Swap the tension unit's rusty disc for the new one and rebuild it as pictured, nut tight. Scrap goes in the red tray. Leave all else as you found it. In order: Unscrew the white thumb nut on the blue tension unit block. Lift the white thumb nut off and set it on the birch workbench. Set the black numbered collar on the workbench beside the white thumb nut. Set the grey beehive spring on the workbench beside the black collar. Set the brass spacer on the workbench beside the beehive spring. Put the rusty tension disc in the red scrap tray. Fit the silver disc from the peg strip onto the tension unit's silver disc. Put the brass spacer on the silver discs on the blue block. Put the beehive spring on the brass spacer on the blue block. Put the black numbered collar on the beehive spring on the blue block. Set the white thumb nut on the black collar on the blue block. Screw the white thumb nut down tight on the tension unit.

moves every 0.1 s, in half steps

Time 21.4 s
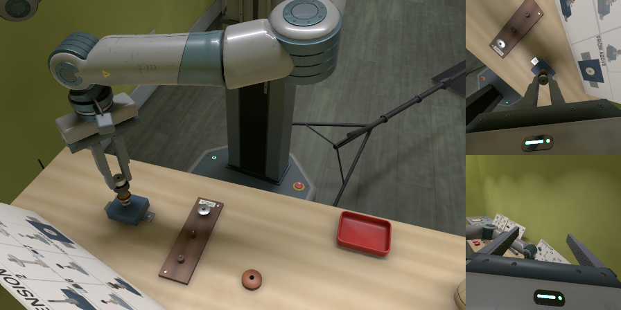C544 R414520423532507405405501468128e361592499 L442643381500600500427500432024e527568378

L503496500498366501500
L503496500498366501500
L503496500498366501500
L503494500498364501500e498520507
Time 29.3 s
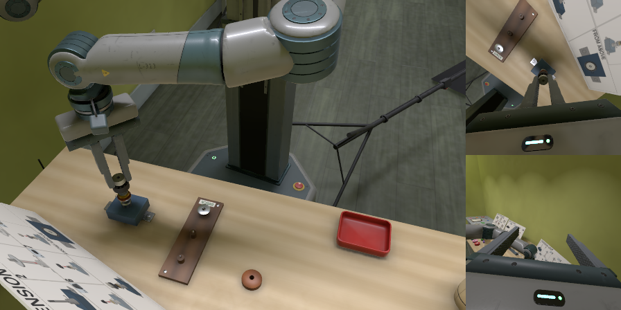C544 R414520423532507405405501468128e361592499 L441642381500600500420501440023e526566378

L503496500498366501500e501516504
L504496499498364501500
L504496499498366501500
L506496501500364500500
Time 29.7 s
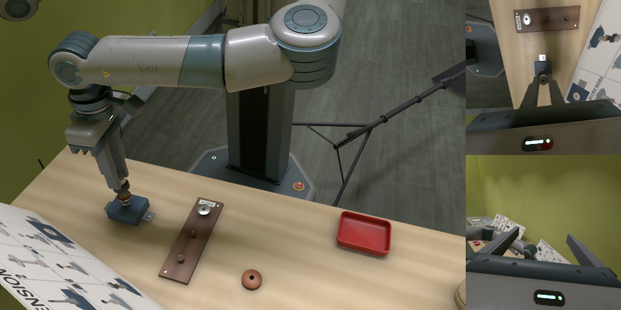C544 R414520423532507405405501468128e361592499 L441642381500600500486500401023e527569378

L506496501500366500500e499520506
L504496502498364501500
L504496502498366501500
L504496502500364500500
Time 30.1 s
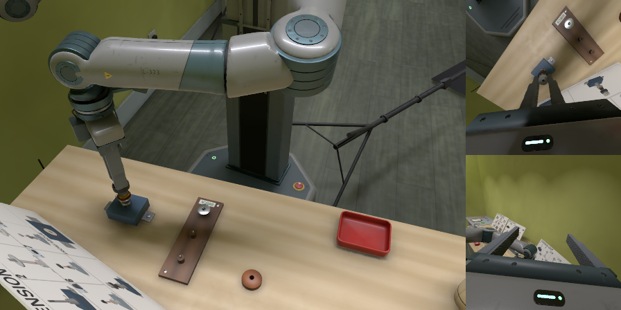C544 R414520423532507405405501468128e361592499 L441642381500600500560500420023e527573379

L504496502500366500500e496520508
L504494502500364500500
L504494502500366500500
L504494502500366500500
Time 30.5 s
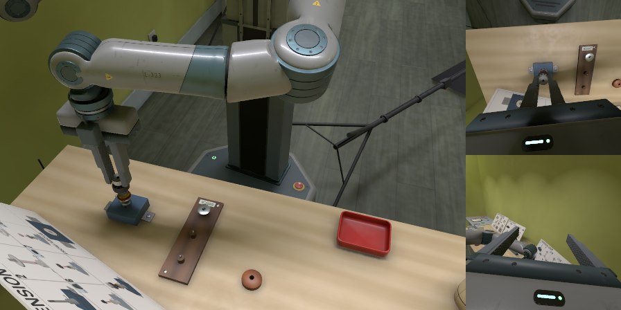C544 R414520423532507405405501468128e361592499 L442642381500600500599500485023e527577381

L504494502500366500500
L504494502500364500500e493528513
L504494502500364500500
L502494503498364501500
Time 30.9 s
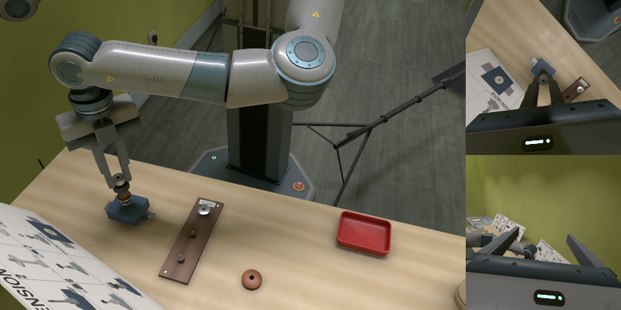C544 R414520423532507405405501468128e361592499 L442642381500600500581499559023e527582383

L502494503498366501500e494528515
L501494502498372501500
L501494502500410503500
L503494500498450501500
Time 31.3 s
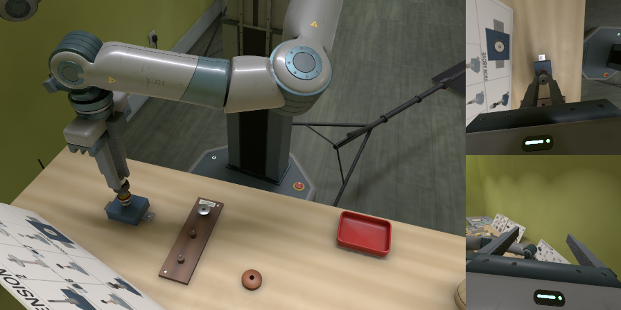C544 R414520423532507405405501468128e361592499 L442642381501600500527500596023e526587385

hold
hold
hold
hold
L501494502500500500515
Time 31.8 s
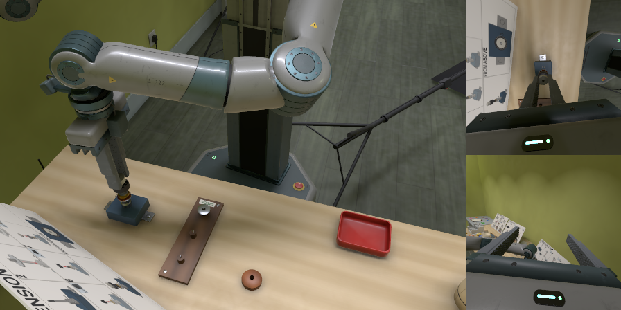C544 R414520423532507405405501468128e361592499 L442642381501600500523500597023e526588386

L501494502500500500510
hold
hold
L504500502498524501500
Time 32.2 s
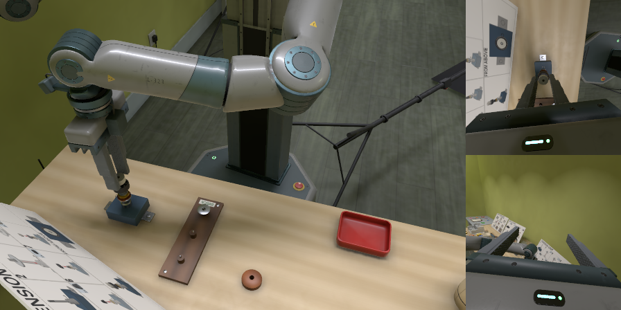C544 R414520423532507405405501468128e361593499 L442642381501600500523500597033e525587386

L504500502500566500500
L503498500500604500500
L503498500500626500500e502464483
L503498500500634500500
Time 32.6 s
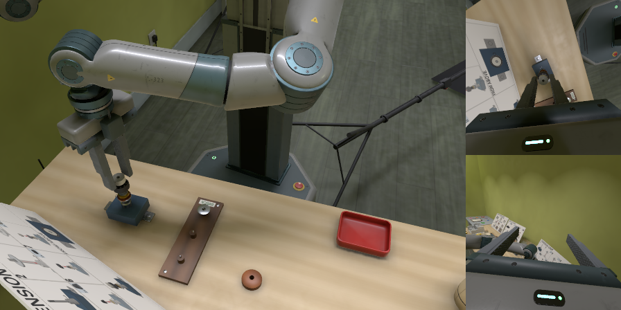C544 R414520423532507405405501468128e361593499 L441642381500600500565500576033e526584384

L503498500500636500500
L504498502502636499500
L503498500502634499500
L503498500502634499500e501470489
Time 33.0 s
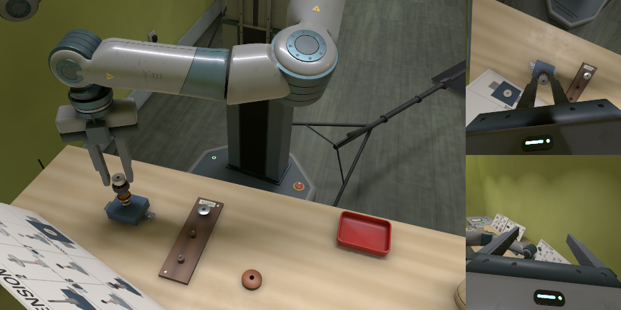C544 R414520423532507405405501468128e361593499 L442642381500600500600500507033e527579382

L503498500500634500500
L504498502500636500500
L503498500500636500500
L503498500500634500500e497474492
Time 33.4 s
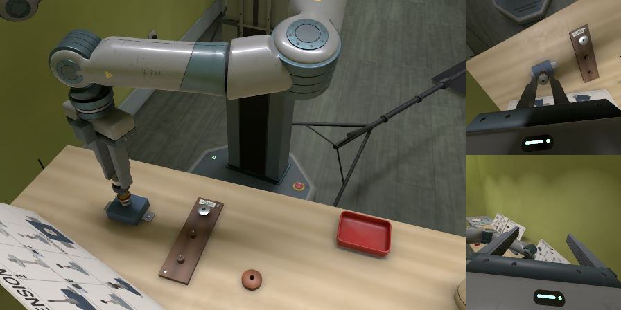C544 R414520423532507405405501468128e361593499 L442642381500600500576500435033e527575380

L503498500500634500500
L501498502500634500500
L504500502500636500500
L503498500500636500500
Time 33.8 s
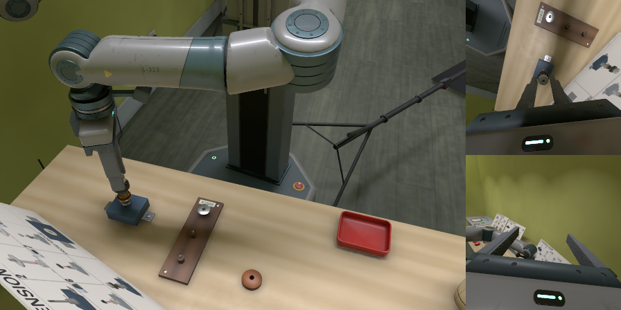C544 R414520423532507405405501468128e361593499 L442642381500600500508500400033e527571379

L503498500500634500500e494476495
L503498500500634500500
L503498500500634500500
L504498502500636500500
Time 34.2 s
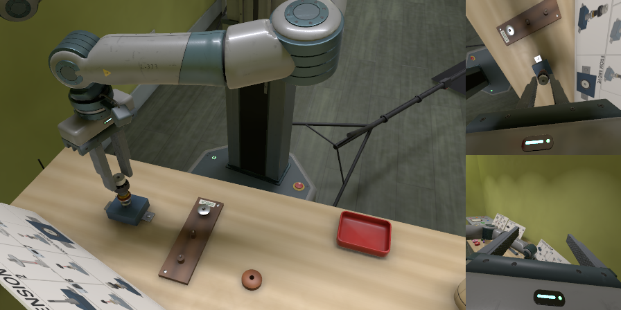C544 R414520423532507405405501468128e361593499 L442642381500600500435500424033e527567378

L501498502500636500500
L503498500500636500500
L503498500500634500500e493480498
L504498502500634500500
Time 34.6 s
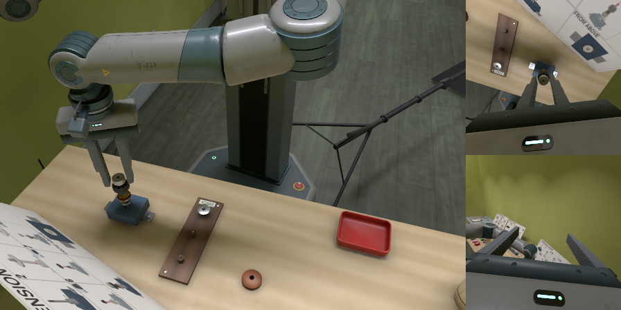C544 R414520423532507405405501468128e361593499 L442642381500600500400500492033e526564377

L501498502500634500500
L502498503500636500500
L501498502500636500500
L503498500500636500500e499486498
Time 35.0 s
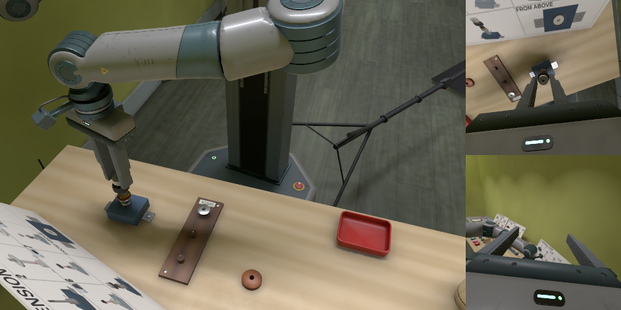C544 R414520423532507405405501468128e361593499 L442642381501600500418500557033e526562377

L503498500500634500500
L503498500500610500500
L503498500500570500500
hold
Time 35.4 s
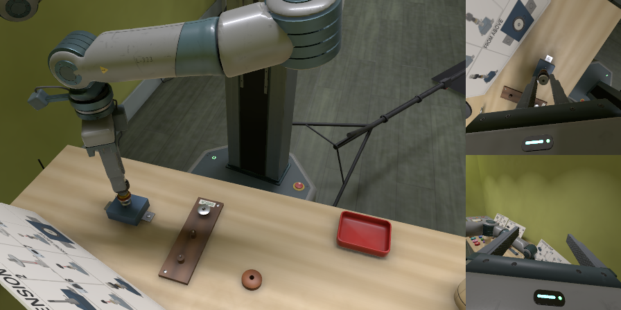C544 R414520423532507405405501468128e361593499 L442642381501600500479500598033e526560377

hold
L503498500501500502467
hold
L503498500
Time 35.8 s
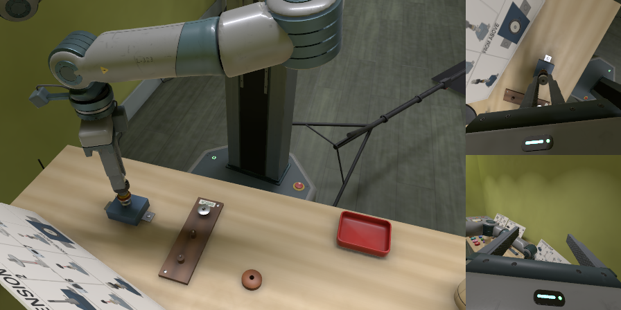C544 R414520423532507405405501468128e361593499 L442642381500600500483500599024e526560377

hold
L503498500500476500500
L503498500500436500500
L503498500500396500500e501506502
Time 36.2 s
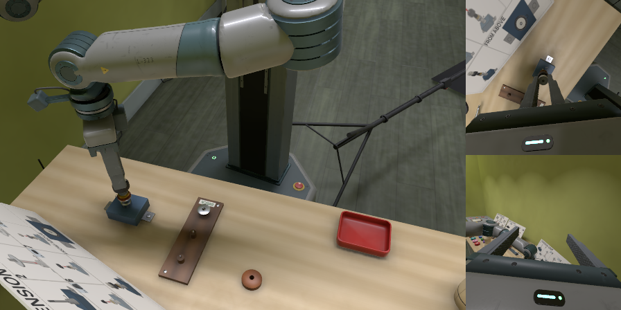C544 R414520423532507405405501468128e361593499 L442642381500600500464500593023e526560377

L503496500500374500500
L503496500500368500500
L503496500500366500500
L503496500498366501500
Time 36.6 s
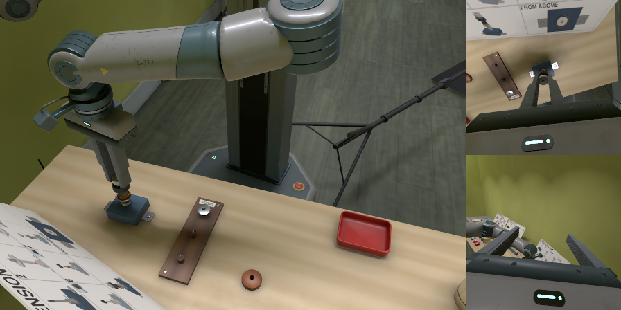C544 R414520423532507405405501468128e361593499 L442642381501600500410500543023e526562377

L503496500498364501500e500514503
L503496500500364503500
L503496500500364503500
L503496500498366501500e498514504
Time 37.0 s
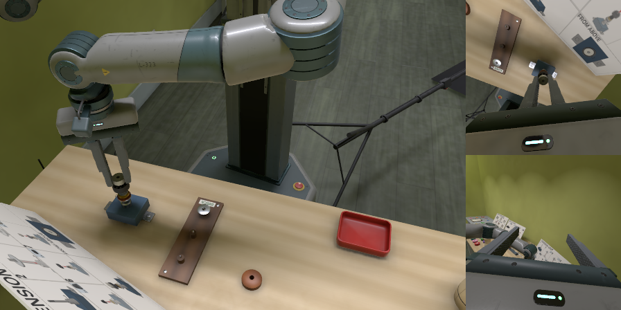C544 R414520423532507405405501468128e361592499 L442642381500600500406500466023e527565377

L503496500500366500500
L503496500500366500500
L503496500500364500500
L503496500498364501500e501518504
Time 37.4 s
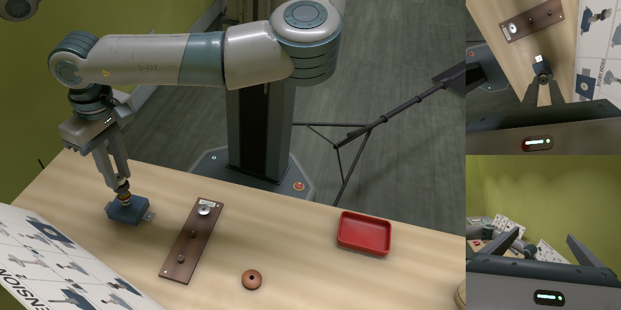C544 R414520423532507405405501468128e361592499 L441642381500600500457500410023e527568378

L503496500498364501500
L504496502498366501500
L504496502500366500500
L504494502500366500500e498520507
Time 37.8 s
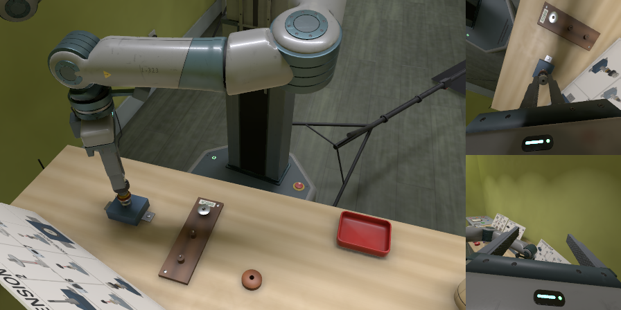C544 R414520423532507405405501468128e361592499 L442642381500600500533500406023e527571379

L504494502500364500500
L504494502498364501500
L504494502498364501500
L504494502498366501500e499522508
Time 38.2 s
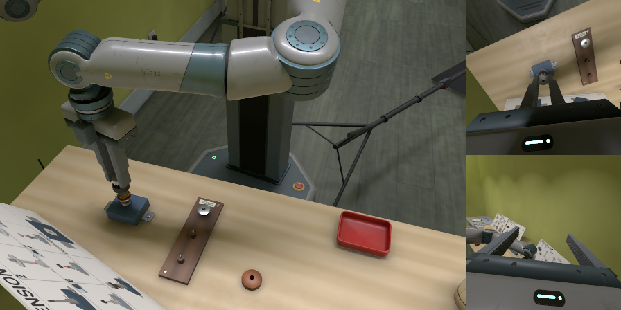C544 R414520423532507405405501468128e361592499 L442642381500600500590500457023e527575380

L504494502500366500500
L504494502501366502500
L504494502501364502500
L504494502501364502500e494526512
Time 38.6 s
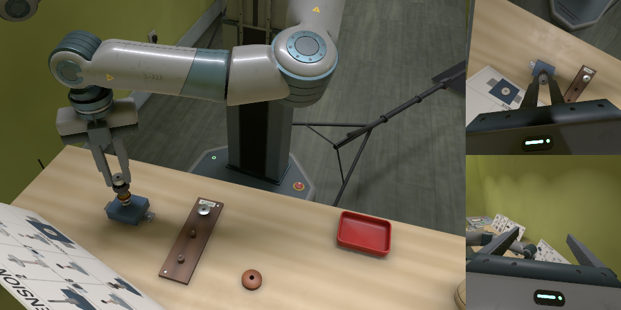C544 R413520423532507405405501468128e361592499 L442642381500600500595500533023e527580382

L504494502500366500500
L503494500498366501500
L503494500498366501500
L503494500498388501500e494524512
